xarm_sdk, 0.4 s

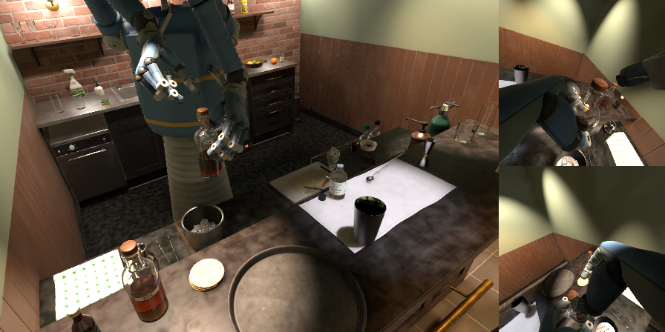R 636 335 1483, 12 70 -71, 98 -17 0, 37, tips 27 31 198, 27 118 200, 11 70 120, -18 65 106. L 642 388 1296, 57 -51 -64, -67 -75 0, 69, tips 26 -28 198, 37 -123 200, 7 -124 199, -22 -116 194. Camera 1479 758 1778, -81 -22 -54, -22 97 -6
right.set_servo_cartesian([636.3, 335.1, 1483.1, 179.8, -45.0, 80.1])
right.set_gripper_position(204)
right.move_thumb(26.6, 31.0, 198.0)
right.move_index(26.6, 117.9, 199.5)
right.move_middle(10.6, 69.6, 119.9)
right.move_ring(-18.3, 64.7, 106.4)
left.set_servo_cartesian([641.9, 387.5, 1296.0, -179.7, -50.2, -42.0])
left.set_gripper_position(383)
left.move_thumb(25.7, -28.4, 197.8)
left.move_index(36.9, -122.7, 199.5)
left.move_middle(6.6, -124.3, 199.5)
left.move_ring(-22.3, -115.6, 193.7)

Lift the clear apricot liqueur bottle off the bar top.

right.set_servo_cartesian([636.5, 335.7, 1483.5, 179.9, -45.0, 80.1])
right.set_gripper_position(202)
right.move_thumb(27.0, 31.0, 198.6)
right.move_index(26.6, 117.7, 200.1)
right.move_middle(10.5, 69.6, 120.1)
right.move_ring(-18.3, 64.7, 106.6)
left.set_servo_cartesian([641.7, 388.4, 1297.1, -179.8, -50.4, -42.1])
left.set_gripper_position(303)
left.move_thumb(29.2, -73.4, 185.8)
left.move_index(36.4, -93.9, 193.6)
left.move_middle(7.3, -107.5, 195.4)
left.move_ring(-22.1, -112.9, 193.0)
